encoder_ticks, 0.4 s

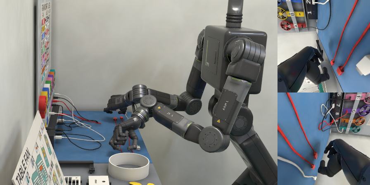R joints 7 13 -21 106 -42 -86 4, 430 -317 34, -6 -77 -64, 100 -8 0, 14, tips 17 27 106, 17 67 108, 7 43 75, -9 40 66, -21 39 60. L joints 16 7 -42 99 -44 -97 12, 436 183 36, 1 77 -64, -100 2 1, 11, tips 17 -28 106, 17 -66 108, 6 -44 74, -10 -40 66, -21 -39 59. Torso joints 339. Base. Camera 610 1598 601, -15 -96 -23, -99 14 6
2125,2192,1806,3257,1574,1069,2096,14,17,27,106,17,67,108,7,43,75,-9,40,66,-21,39,60,2233,2129,1568,3180,1553,939,2189,11,17,-28,106,17,-66,108,6,-44,74,-10,-40,66,-21,-39,59,339,0,0,2048

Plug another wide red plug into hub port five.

2099,2207,1804,3231,1584,1129,2126,14,17,27,106,17,68,108,7,43,75,-10,40,66,-21,39,60,2221,2133,1563,3141,1553,984,2223,11,17,-28,107,17,-66,108,6,-44,74,-10,-40,66,-21,-39,60,339,0,0,2048
